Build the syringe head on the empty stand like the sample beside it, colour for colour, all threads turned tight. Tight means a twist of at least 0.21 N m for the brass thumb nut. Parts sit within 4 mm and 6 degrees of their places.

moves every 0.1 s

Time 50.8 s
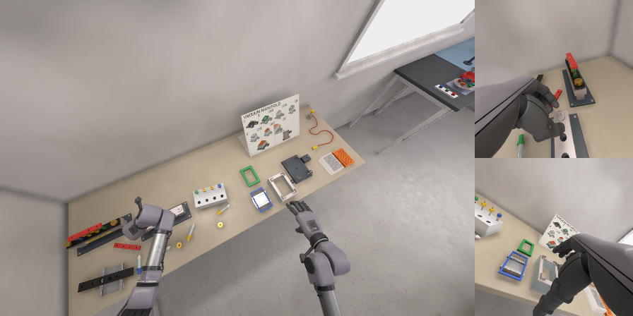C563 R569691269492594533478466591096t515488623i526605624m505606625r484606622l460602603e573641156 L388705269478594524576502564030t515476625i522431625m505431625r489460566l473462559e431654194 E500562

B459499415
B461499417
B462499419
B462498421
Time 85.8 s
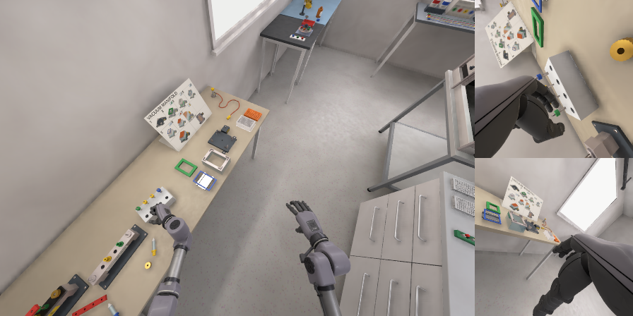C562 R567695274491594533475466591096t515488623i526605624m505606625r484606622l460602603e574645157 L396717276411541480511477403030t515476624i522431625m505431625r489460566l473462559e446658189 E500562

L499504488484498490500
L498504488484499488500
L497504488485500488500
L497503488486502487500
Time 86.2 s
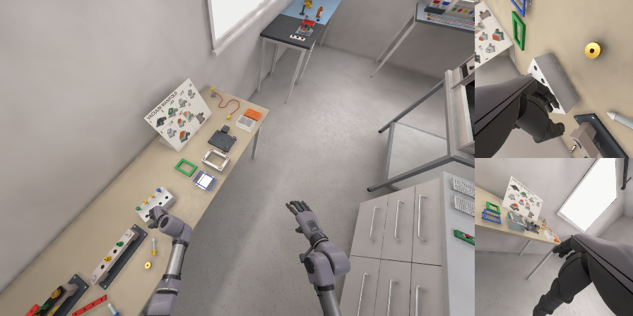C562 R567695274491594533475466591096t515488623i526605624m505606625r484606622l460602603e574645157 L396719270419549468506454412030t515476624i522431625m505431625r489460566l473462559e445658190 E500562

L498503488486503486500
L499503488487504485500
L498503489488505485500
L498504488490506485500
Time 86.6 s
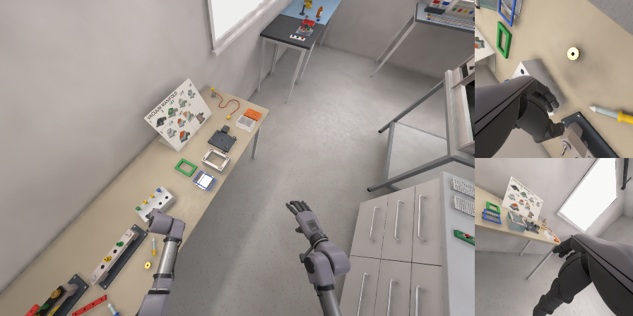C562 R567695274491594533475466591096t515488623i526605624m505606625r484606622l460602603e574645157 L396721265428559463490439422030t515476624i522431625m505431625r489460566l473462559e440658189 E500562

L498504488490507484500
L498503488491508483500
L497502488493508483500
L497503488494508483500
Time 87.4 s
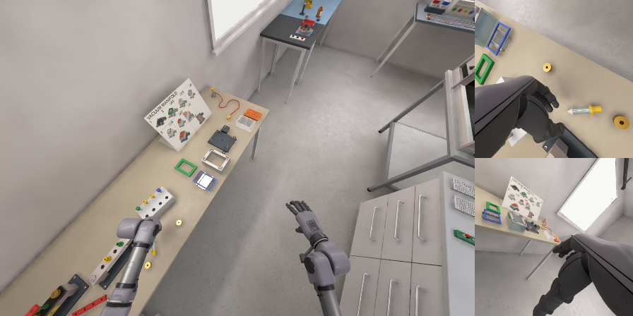C562 R567695274491594533475466591096t515488623i526605624m505606625r484606622l460602603e574645157 L394724255451581467443442442030t515476624i522431625m505431625r489460566l473462559e415650183 E500562

L498502489500509483500
L497502488501510483500
L496503488502511483500
L496504489503510483500
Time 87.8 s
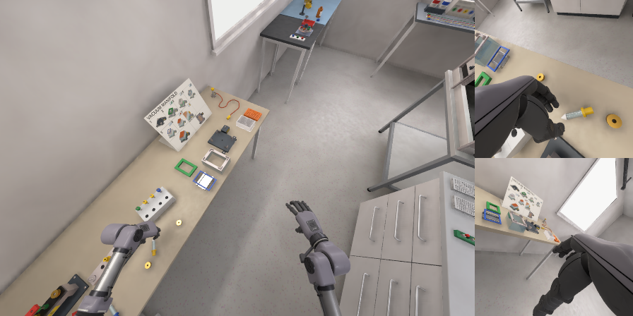C562 R567695274491594533475466591096t515488623i526605624m505606625r484606622l460602603e574645157 L394726251467591474423458452030t515476624i522431625m505430625r489460566l473462559e401642180 E500562

L496504489504509483500
L497503489505509483500
L497503488506509483500
L497503489507509484500
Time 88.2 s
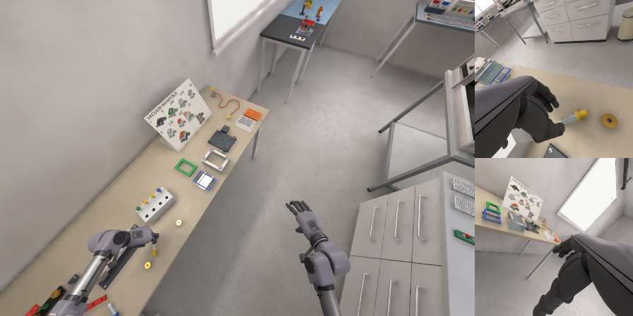C562 R567695274491594533475466591096t515488623i526605624m505606625r484606622l460602603e574645157 L394727246487598484409482462030t515476624i522431625m505430625r489460566l473462559e390633181 E500562

L497503490507507486500
L498503492505505490500
L498502495504504493500
hold
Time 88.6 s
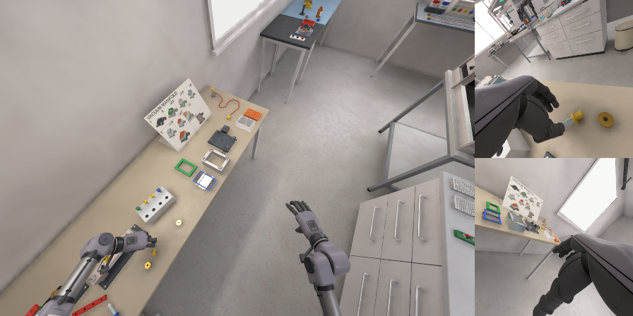C562 R567695274491594533475466591096t515488623i526605624m505606625r484606622l460602603e574645157 L393728243501600493405499469030t515476624i522431625m505430625r489460566l473462559e387630182 E500562

hold
hold
L501504499t500499500i500501500m500502500
L501509498t500496499i500502499m500502499
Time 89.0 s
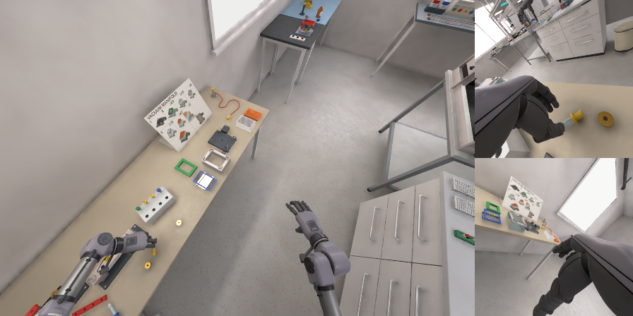C562 R567695274491594533475466591096t515488623i526605624m505606625r484606622l460602603e574645157 L393729243502600493405500470029t515475624i522431625m505431625r489460566l473462559e387630182 E500562

L502518497t500499500i500501500m500501500
L502524496t500497500i500502500m500502500
L502525497t501493499i500503500m500504499r500500498l500500498
L501522498t500501500i500500501m500499500r500500501l500501500
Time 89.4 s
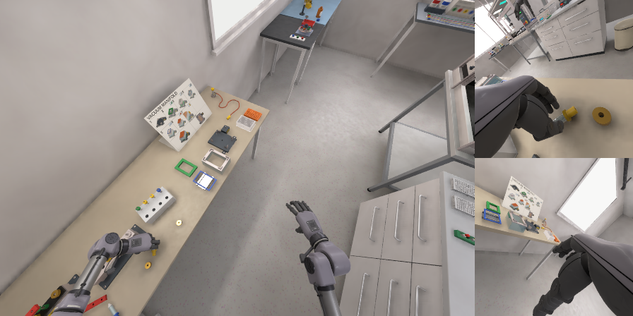C562 R567695274491594533475466591096t515488623i526605624m505606625r484606622l460602603e574645157 L394739242502600493405500470021t515470623i522434625m505435625r489460565l473462558e393637185 E500562

L500515500i500499500m500498500l500500501
L500508500
L500503500t500502501
hold
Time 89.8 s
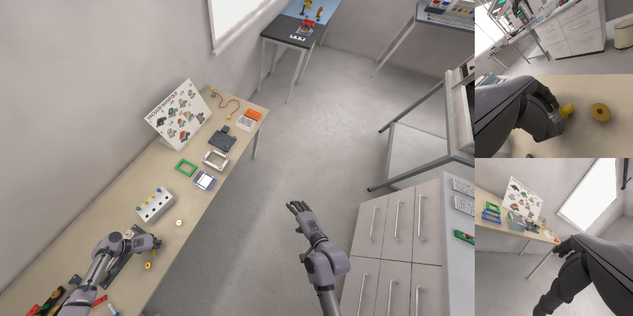C562 R567695274491594533475466591096t515488623i526605624m505606625r484606622l460602603e574645157 L394742242502600493405500470027t515474625i522433625m505432625r489460566l473462560e396640188 E500562

hold
Lt500498500i500501500m500501500
Lt500495500i500504500m500504500
Lt500494500
Lt500495500i500504500m500504500
Lt500495500i500504500m500505500
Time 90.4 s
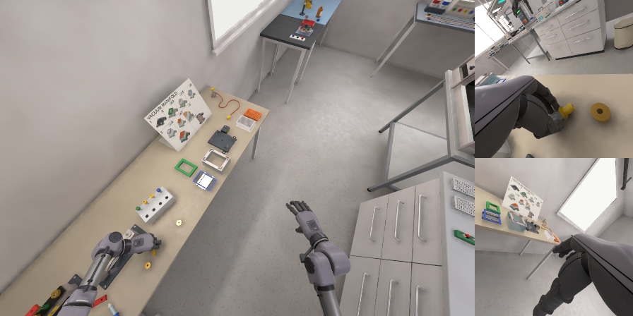C562 R567695274491594533475466591096t515488623i526605624m505606625r484606622l460602603e574645157 L394742242502600493405500470018t515469625i522436625m505436625r489460566l473462560e396640188 E500562

Lt500495500i500504500
Lt500495500i500504500m500505500
Lt500500499i500505500m500499500
Lt500495498i500502499m500502499r500500499l500500499
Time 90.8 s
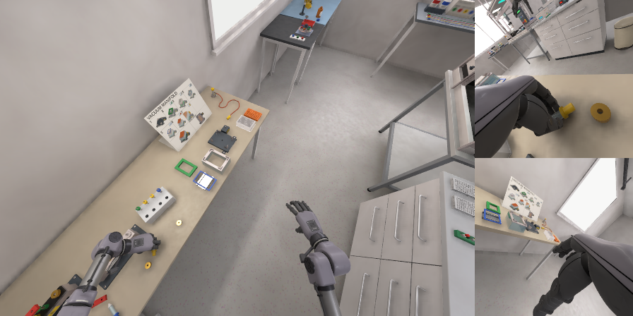C562 R567695274491594533475466591096t515488623i526605624m505606625r484606622l460602603e574645157 L394742242502600493405500470013t515467625i522440626m505439625r489460566l473462560e396640188 E500562

Lt501489497i500503499m500504498r500500497l500500498
Lt502483495i500505498m500507497l500500497
Lt502485495r500500497
Li499508497m500507497r500500497l500500498
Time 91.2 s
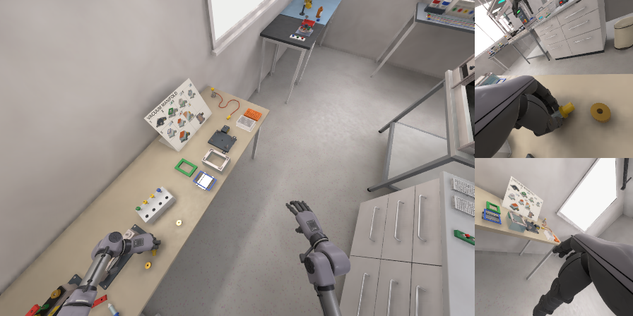C562 R567695274491594533475466591096t515488623i526605624m505606625r484606622l460602603e574645157 L394742242502600493405500470010t515464624i522439625m505439625r489460563l473462557e396640188 E500562

L500499500r500500497l500500498
L500496500r500500497l500500498
L500489500
L500484500r500499497l500499498
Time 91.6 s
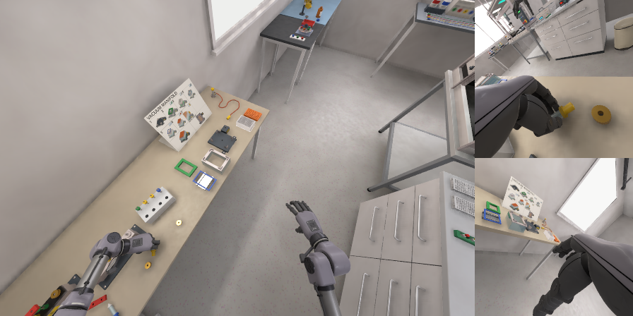C562 R567695274491594533475466591096t515488623i526605624m505606625r484606622l460602603e574645157 L394739242502600493405499470010t515464624i522440625m505439625r489460559l473462555e395639186 E500562

L499484500
L500488500
L500493500r500499498l500499498
hold
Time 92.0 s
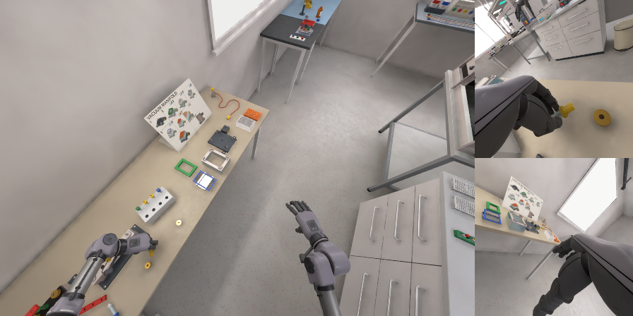C562 R567695274491594533475466591096t515488623i526605624m505606625r484606622l460602603e574645157 L394734242502600493405499470010t515464624i522440625m505439625r488458557l472461552e391635183 E500562

hold
hold
L505500501500502499500
L510501503500506499500
L518503506500511500500
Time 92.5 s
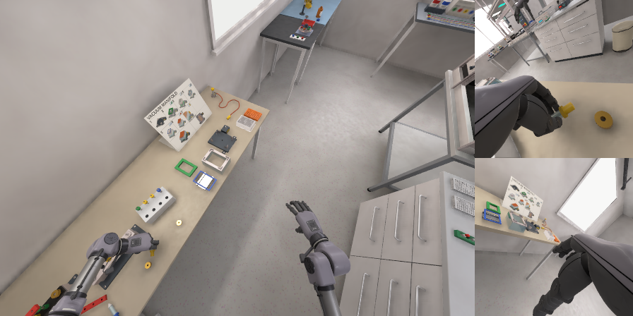C562 R567695274491594533475466591096t515488623i526605624m505606625r484606622l460602603e574645157 L396735242502600493404500473010t515464624i522440625m505439625r488458556l472460552e392636184 E500562

L524504509500516500500
L527504509500517500500
L526505509500516500500
L518507506500512500500
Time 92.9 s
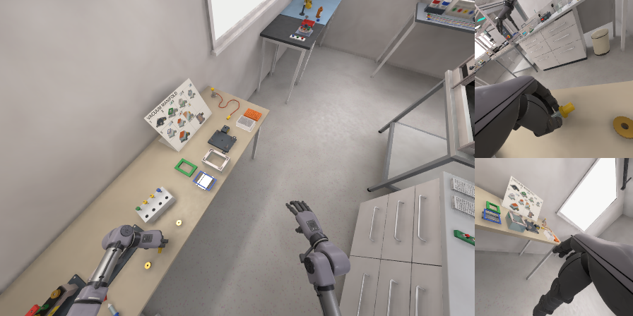C562 R567695274491594533475466591096t515488623i526605624m505606625r484606622l460602603e574645157 L406736246501600493400500496010t515464624i522440625m505439625r488458556l472460552e401644188 E500562

L511509504500507500500
L504510501
L502510500
L500508500
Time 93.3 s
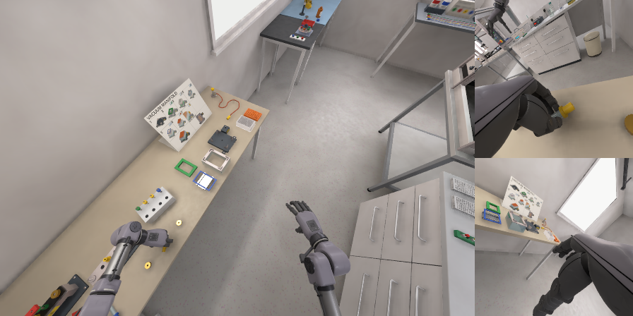C562 R567695274491594533475466591096t515488623i526605624m505606625r484606622l460602603e574645157 L409740247500600493400500502010t515464624i522440625m505439625r488458556l472460552e406648192 E500562

L500505500
L500503501
L500501500
hold
